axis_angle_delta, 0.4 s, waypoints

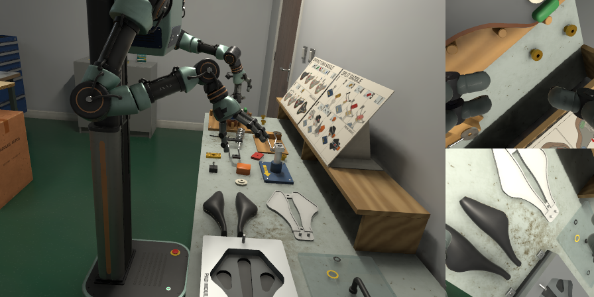R 379 -300 208, 55 -11 -83, 68 -51 52, 126, tips 0 -75 146, 12 74 147, -12 74 147. L 445 502 173, 40 28 -87, 50 73 46, 47, tips 0 33 129, 12 -32 131, -12 -32 130. Base. Camera 280 -1225 557, 4 93 -38, 100 -1 9

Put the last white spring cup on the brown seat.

right position: 0.1 0.2 0.0; rotation: -0.95 0.31 0.09 0.1; index: 0.0 0.0 0.0; middle: 0.0 0.0 0.0
left position: 0.1 0.2 -0.1; rotation: -0.67 0.74 0.03 0.1; gripper: 4.7; thumb: 0.0 0.0 0.0; index: 0.0 0.0 -0.1; middle: 0.0 0.0 0.0
base: -0.2 -0.7 -0.6
